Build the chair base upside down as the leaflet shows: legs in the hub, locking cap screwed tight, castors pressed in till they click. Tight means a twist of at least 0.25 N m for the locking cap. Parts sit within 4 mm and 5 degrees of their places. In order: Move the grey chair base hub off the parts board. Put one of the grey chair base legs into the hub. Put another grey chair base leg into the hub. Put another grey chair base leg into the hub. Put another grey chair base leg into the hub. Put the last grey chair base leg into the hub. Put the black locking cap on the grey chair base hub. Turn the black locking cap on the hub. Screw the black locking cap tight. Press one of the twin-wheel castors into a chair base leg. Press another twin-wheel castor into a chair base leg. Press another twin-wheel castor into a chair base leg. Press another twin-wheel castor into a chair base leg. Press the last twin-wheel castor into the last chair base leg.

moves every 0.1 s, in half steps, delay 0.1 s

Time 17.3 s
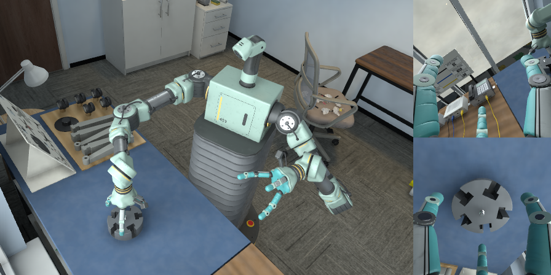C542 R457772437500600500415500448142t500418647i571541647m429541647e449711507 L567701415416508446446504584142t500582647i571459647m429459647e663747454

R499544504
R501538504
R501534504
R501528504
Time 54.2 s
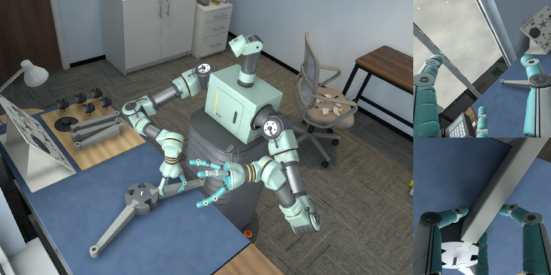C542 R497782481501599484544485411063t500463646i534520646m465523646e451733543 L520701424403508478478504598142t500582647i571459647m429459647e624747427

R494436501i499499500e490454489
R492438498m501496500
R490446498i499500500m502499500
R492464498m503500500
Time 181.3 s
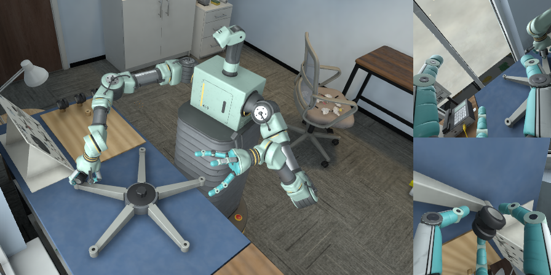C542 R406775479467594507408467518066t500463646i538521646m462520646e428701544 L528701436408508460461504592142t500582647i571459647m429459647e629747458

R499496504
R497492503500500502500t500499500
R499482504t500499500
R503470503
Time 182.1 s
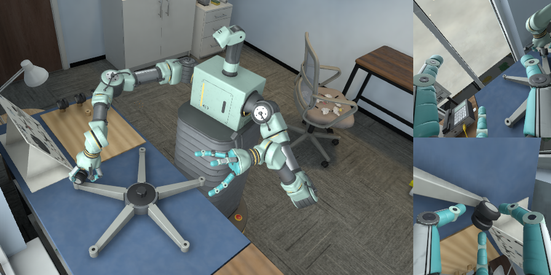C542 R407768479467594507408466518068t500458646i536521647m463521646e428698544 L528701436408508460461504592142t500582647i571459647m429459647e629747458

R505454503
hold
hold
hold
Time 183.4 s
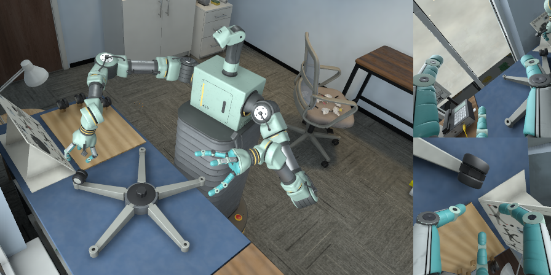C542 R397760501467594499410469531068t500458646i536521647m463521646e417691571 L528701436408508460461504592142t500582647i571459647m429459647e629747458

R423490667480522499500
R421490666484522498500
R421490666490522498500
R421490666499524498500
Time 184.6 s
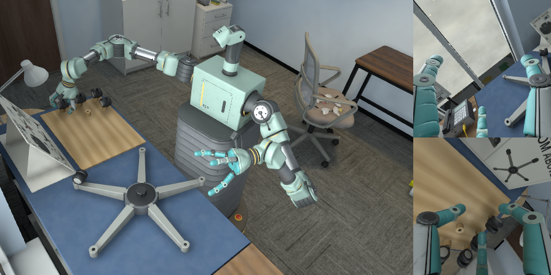C542 R359757577470595513430469564068t500458646i536521647m463521646e419698626 L527701436408508460461504592142t500582647i571459647m429459647e629747458

R449514611519520498500
R466530572513514499500
R485530538
hold
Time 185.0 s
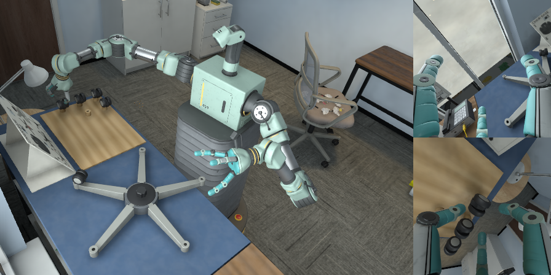C542 R350759596474593526437463568068t500458646i536521647m463521646e419698626 L527701436408508460461504592142t500582647i571459647m429459647e629748458

hold
R503500503501500502500
hold
hold
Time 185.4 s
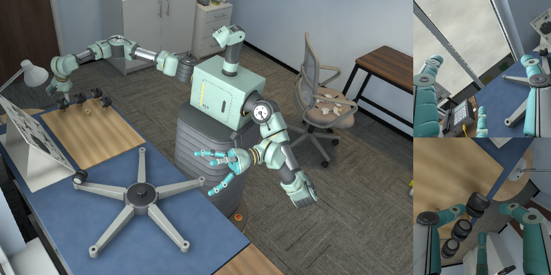C542 R349762599475593528438462569068t500458646i536521647m463521646e419699626 L527701436409508460461504592142t500582647i571459647m429459647e629747457

R502496500
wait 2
R502514499
R504534499500502500500
R504552499
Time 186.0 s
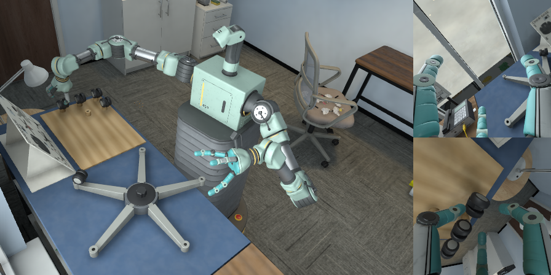C542 R349762599474592528438462568068t500458646i536521647m463521646e419699626 L527701436409508460461504592142t500582647i571459647m429459647e629747458

R504558499
R502552500
R502542500
R504526501
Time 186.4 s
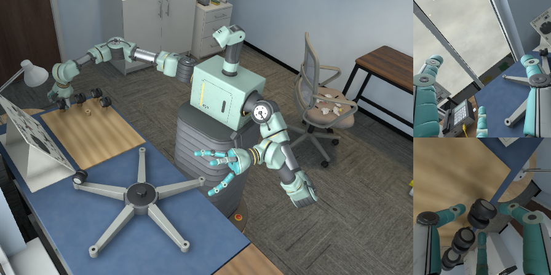C542 R349771598475592529438462569068t500458646i536521647m463521646e418701624 L527701436409508460461504592142t500582647i571459647m429459647e629747458

R504512501
hold
hold
R502498500
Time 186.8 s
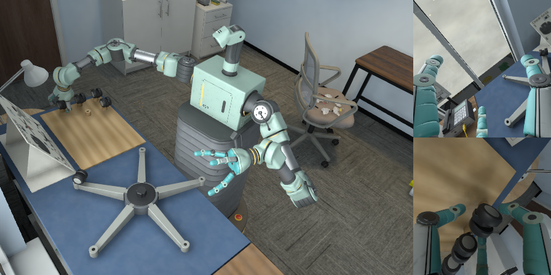C542 R349774598475592529438462569068t500458646i536521647m463521646e418702624 L527701436409508460461504592142t500582647i571459647m429459647e629747458

hold
Rt500504500i496498500m503498500
Rt500505500i495497500m504498500
Rm504498500
Rt500505500i495497500m504498500
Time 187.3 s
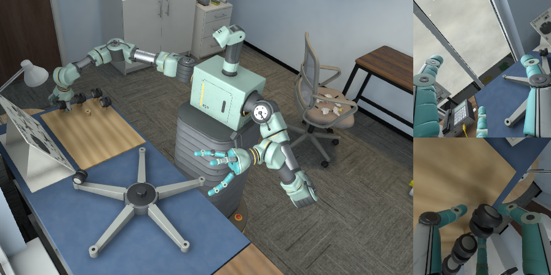C542 R349775598475592529438462569061t500462646i533519647m466520646e418702624 L527701436409508460461504592142t500582647i571459647m429459647e629747458

Rt500505500i495497500m504498500
Rt500505500i495497500m504498500
Rt500505500i498499500m504498500
Rt500505500i500500499m499500500
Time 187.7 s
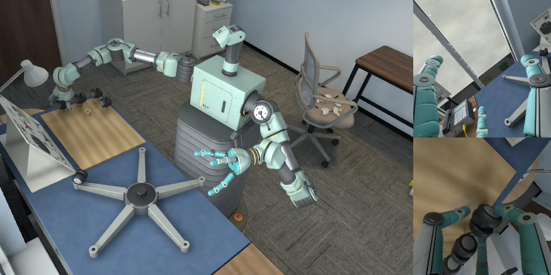C542 R349775598475592529438462569052t500468646i529517647m469518647e418702624 L527701436409508460461504592142t500582647i571459647m429459647e629747458

Rt500505500m499500500
Rt500505500
Rt500505500
Rt500505500
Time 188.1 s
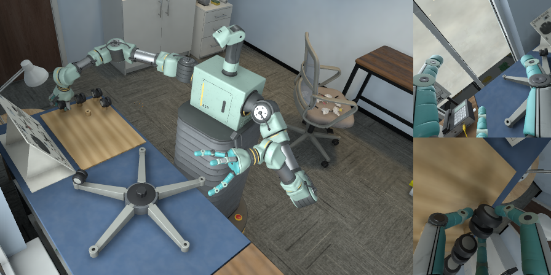C542 R349775598475592529438462569048t500474646i530517646m468518647e418702624 L527701436409508460461504592142t500582647i571459647m429459647e629747458

Rt500505500
Rt500509496i488493496m513493496
Rt500517491i475486489m526485489
Rt500524486i466481481m535480481
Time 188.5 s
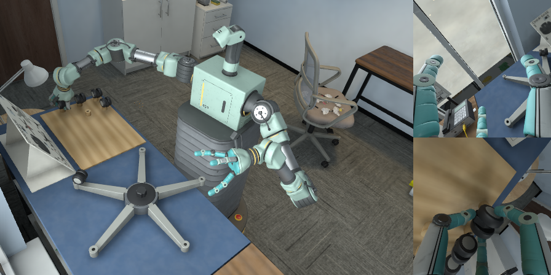C542 R349775598475592529438462569042t500479646i528516646m470517646e418702624 L527701436409508460461504592142t500582647i571459647m429459647e629747458

Rm533482482
Ri468483482
hold
Rt500521488
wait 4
R505494497
R507492496
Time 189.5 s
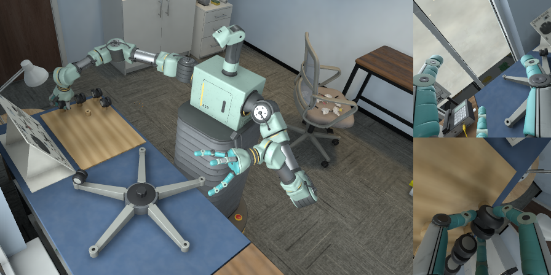C542 R349775598475592529438462569039t500480644i527514645m471515646e418702624 L527701436409508460461504592142t500582647i571459647m429459647e629747458

hold
hold
hold
R505492497
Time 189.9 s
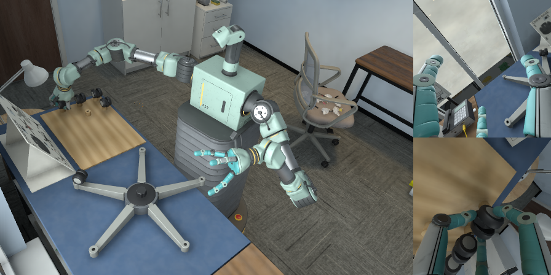C542 R349774598474592529439461569039t500480644i527514645m471515646e418702624 L527701436408508460461504592142t500582647i571459647m429459647e629747458

R504474499
R505452495
R513424479499494498500
R525410457499486498500
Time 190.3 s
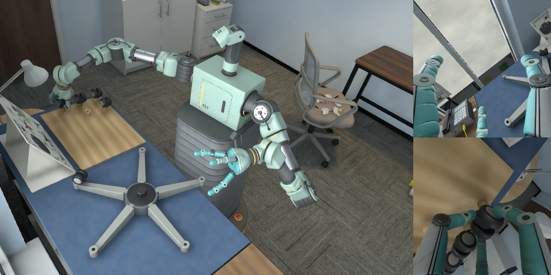C542 R350771598474592529438461569039t500481644i527514645m471515646e418702625 L527701436409508460461504592142t500582647i571459647m429459647e629748458

R544414418497474495500
R559428389497464495500
R571440367497458493500
R575448357497454493500t500520490m533484482e487468452
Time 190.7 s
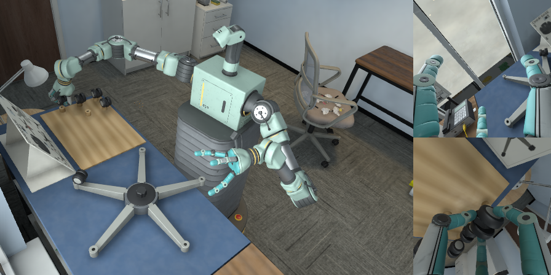C542 R356759585473593524429464560039t500481644i527514645m471515646e418698625 L527701436409508460461504592142t500582647i571459647m429459647e629747458

R578450354497454493500e485470443
R578452354497452493500e485468435
R577452358497454493500
R571456367497456493500
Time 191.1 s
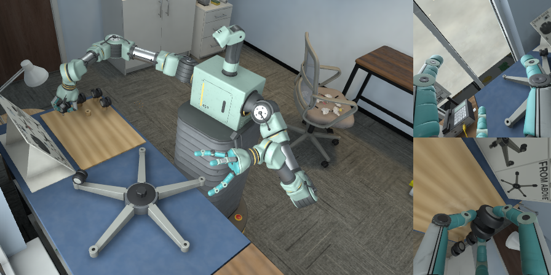C542 R367752562471594515415467541039t500480645i527514645m472515646e416694618 L527701436409508460461504592142t500582647i571459647m429459647e629747457

R559462389497464495500
R547470415497472495500
R531480448
hold
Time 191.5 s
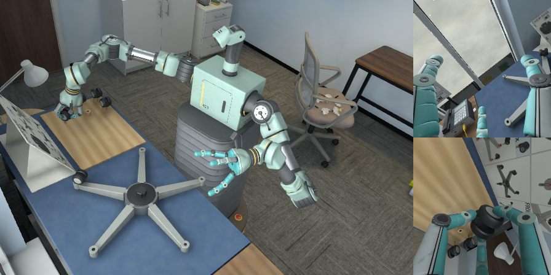C542 R376747545471595509408470524039t500480645i527514645m472515646e415690608 L527701436409508460461504592142t500582647i571459647m429459647e629747458

R508492492500496500500i467484481m533483482
hold
hold
hold
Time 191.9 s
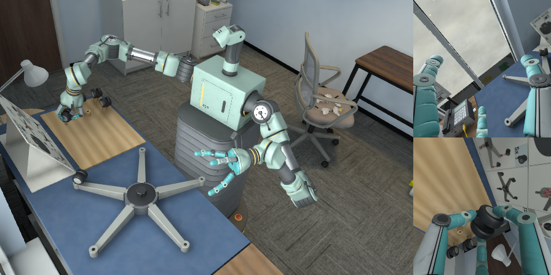C542 R377746543472596508407470522039t500480645i527514645m472515646e415689606 L527701436408508460461504592142t500582647i571459647m429459647e629747458

hold
hold
R501498502
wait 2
B500500503
B500500511
B500500524
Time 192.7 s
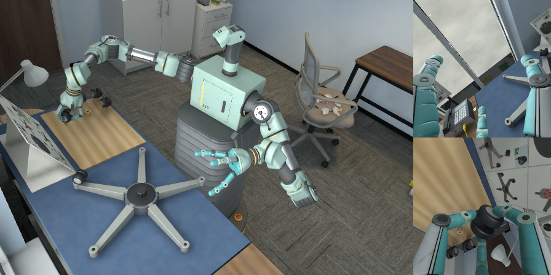C542 R377746542471596508407470521039t500480645i527514645m472515646e414689605 L528701436409508460460504592142t500582647i571459647m429459647e630747458

B500500537
B500499548
B500499558
B500500566
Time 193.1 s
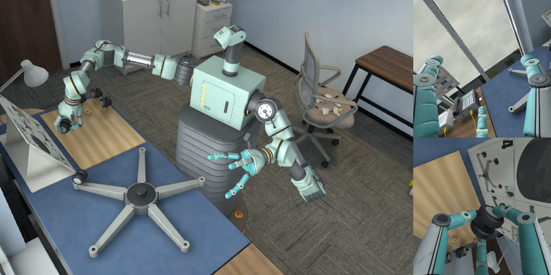C542 R381746521471596504405470510039t500480645i527514645m472515646e411689592 L544701434414508449450504586142t500582647i571459647m429459647e640747466

B500500573
B500499577
B500499579
Rt500520490i466485481 B500499578
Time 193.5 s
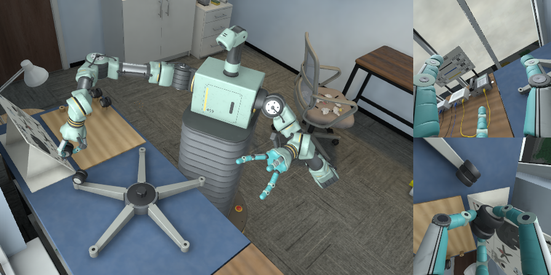C542 R395746485470596498405470489039t500480645i527514645m472515646e409689562 L573701435427508432432504573142t500582647i571459647m429459647e659747487

B500500575
B500500570
B500499563
B500499555
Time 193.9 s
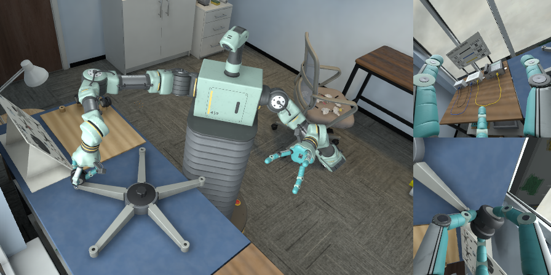C542 R417746454471596492410470469039t500480645i527515645m471515646e414689530 L601701443443508418418504557142t500582647i571459647m429459647e674747512

B500500544
B500500532
B500500519
hold
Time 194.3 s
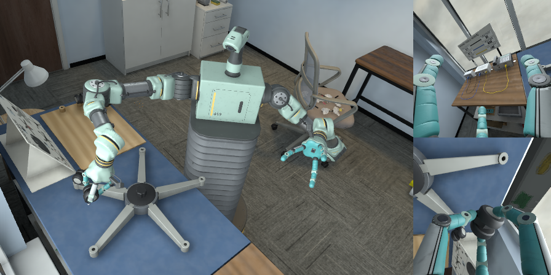C542 R431746438473595489414470459039t500480645i527515645m471515646e420689512 L615701449453508412412504547142t500582647i571459647m429459647e681747529

hold
hold
hold
hold
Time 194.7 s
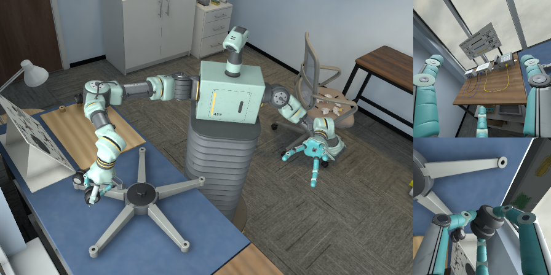C542 R432746438473596488414470458039t500480645i527515645m471515646e421689510 L616701450454508412411504546142t500582647i571459647m429459647e681747531

R504504484500488500500
R506512465498476500500
R509524438498458500500
R509534420496446501500
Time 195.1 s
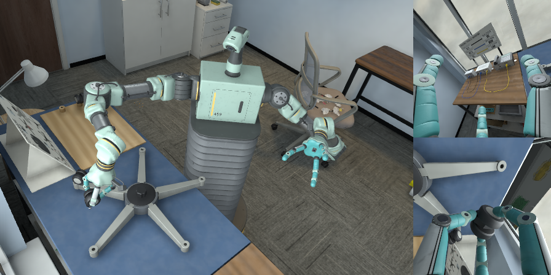C542 R432747435474596486417470452039t500480645i527515645m471515646e422690509 L616701450454508412411504546142t500582647i571459647m429459647e681747531

R512540408495438503500
R513544402493434504500t500519490m534484481
R512548404493436504500
R510552414493442504500
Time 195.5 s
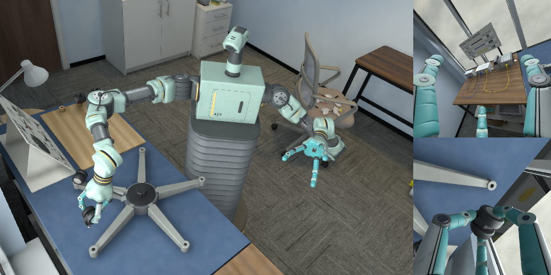C542 R434754420479595477437469429039t500480645i527515645m471515646e426695502 L616701449454508412411504546142t500582647i571459647m429459647e681747531

R509556438493458503500
R504554464495474503500
R501540486
hold
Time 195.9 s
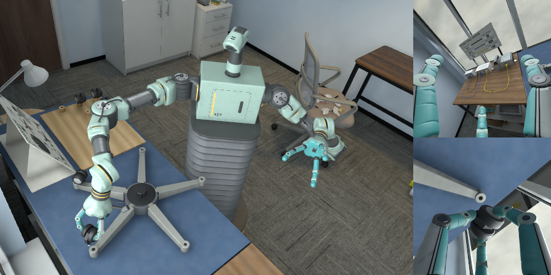C542 R435763410483594471454466418039t500480645i527515645m471515646e430702497 L616701449454508412411504546142t500582647i571459647m429459647e681747531

hold
Rt500519491i467483480m534485481
hold
hold
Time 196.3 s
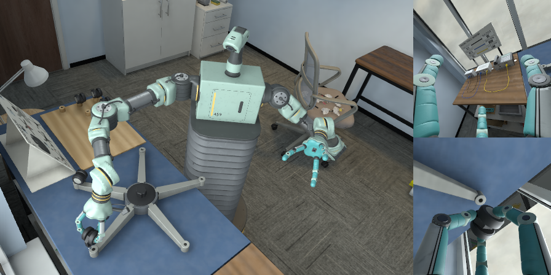C542 R435765410483594470455465417039t500480645i527514645m471515646e430703497 L616701450454508412411504546142t500582647i571459647m429459647e681747531

R503498503
R505500505
R508504508
R510506509
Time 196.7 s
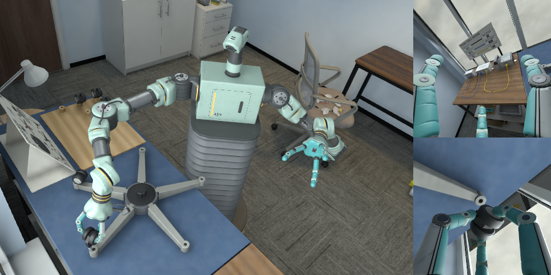C542 R435765410483594470455465417039t500480645i527514645m472515645e430703497 L616701450454508412411504546142t500582647i571459647m429459647e681747531

R512506509
R513506507
R511508507
R507510506
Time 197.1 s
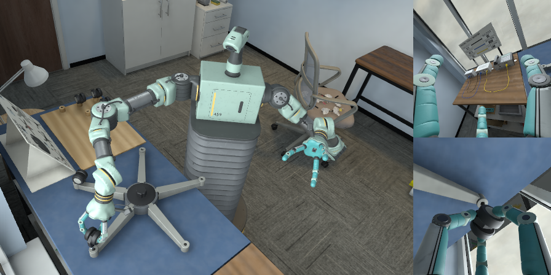C542 R437767411483594470455465417039t500480645i527514645m472515645e430704497 L616701450454508412411504546142t500582647i571459647m429459647e681747531

R505512505
R501512502
R501512502500500502500
R501512502i466485480
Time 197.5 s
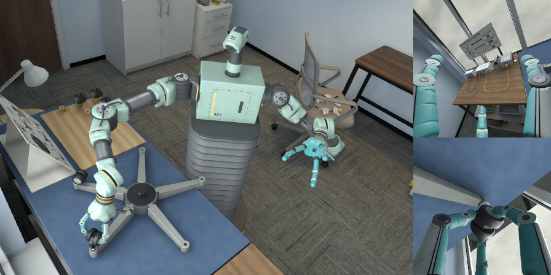C542 R438769411483594470455465417039t500480645i527514645m472515645e430705497 L616701450454508412411504546142t500582647i571459647m429459647e681747531

R501512502
R501512502
R501512502
R500512502
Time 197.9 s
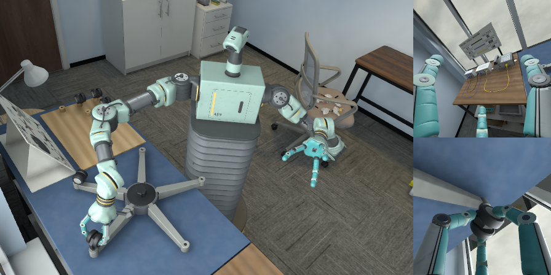C542 R438771411482594470456465417039t500480645i527514645m472515645e430706497 L616701450454508412411504546142t500582647i571459647m429459647e681747531

R500512502
R500512502500500500500
R501512502
R500512502
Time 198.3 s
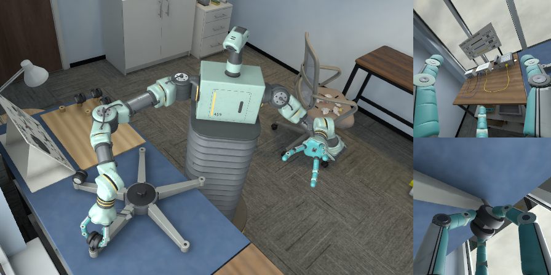C542 R438774411482594470456465417039t500480645i527514645m472515645e430707497 L616701450454508412411504546142t500582647i571459647m429459647e681747531

R500516502
R500520502
R500524502
R498528501
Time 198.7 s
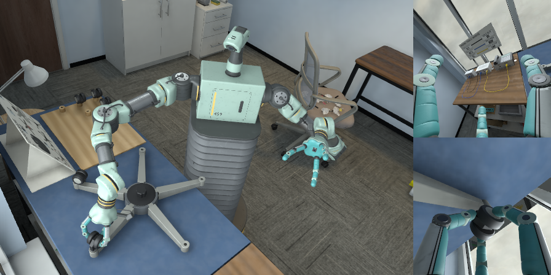C542 R438774411482593469456464418039t500480645i527514645m472515645e431708497 L616701450454507412412504546142t500582647i571459647m429459647e681747531

R498532501
R498536500t500522487i469484483m532483483
R498538501
R496500499502500499500
